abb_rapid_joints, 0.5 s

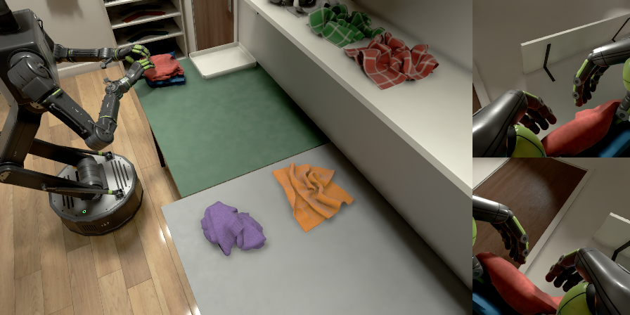R joints 28 28 -69 110 -63 -44 95, 488 28 891, 79 38 -48, 43 20 88, 43, tips 15 18 124, 21 75 126, 4 76 125, -13 76 121, -28 78 109. L joints 2 37 -26 111 8 5 27, 493 115 890, 72 -51 -48, -40 26 -88, 43, tips 15 -18 125, 21 -76 125, 4 -76 125, -13 -76 122, -28 -78 109. Torso joints 386. Base. Camera 301 -1391 1803, 28 59 -76, 90 -43 0
T_ROB_R: MoveAbsJ [28.0,28.2,-69.2,110.0,-63.2,-44.0,94.7], vmax, fine, tool0;
T_ROB_R: g_MoveTo 42.7;
T_ROB_R: Set_thumb [15.1,17.9,124.4];
T_ROB_R: Set_index [21.1,75.4,125.7];
T_ROB_R: Set_middle [3.8,75.8,125.4];
T_ROB_R: Set_ring [-12.5,75.8,121.5];
T_ROB_R: Set_little [-27.7,77.9,109.4];
T_ROB_L: MoveAbsJ [1.9,36.8,-25.5,111.3,7.6,4.5,26.9], vmax, fine, tool0;
T_ROB_L: g_MoveTo 43.2;
T_ROB_L: Set_thumb [14.7,-17.5,124.5];
T_ROB_L: Set_index [20.9,-75.7,124.9];
T_ROB_L: Set_middle [3.8,-75.8,125.3];
T_ROB_L: Set_ring [-12.6,-75.8,121.6];
T_ROB_L: Set_little [-27.7,-77.7,109.2];
Set_torso [386.2];
Set_base [0.0,0.0,0.0];

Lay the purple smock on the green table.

T_ROB_R: MoveAbsJ [24.2,30.2,-71.5,116.8,-64.5,-48.2,91.3], vmax, fine, tool0;
T_ROB_R: g_MoveTo 42.5;
T_ROB_R: Set_thumb [15.0,17.6,124.4];
T_ROB_R: Set_index [21.0,75.9,125.8];
T_ROB_R: Set_middle [3.7,76.1,125.3];
T_ROB_R: Set_ring [-12.6,75.4,121.6];
T_ROB_R: Set_little [-27.2,77.8,109.6];
T_ROB_L: MoveAbsJ [-7.2,38.0,-21.1,118.4,7.0,4.3,25.6], vmax, fine, tool0;
T_ROB_L: g_MoveTo 42.6;
T_ROB_L: Set_thumb [14.6,-18.1,124.4];
T_ROB_L: Set_middle [3.9,-75.9,125.3];
T_ROB_L: Set_ring [-12.5,-75.5,121.8];
T_ROB_L: Set_little [-27.6,-77.8,109.1];
Set_base [-0.1,-0.1,0.0];
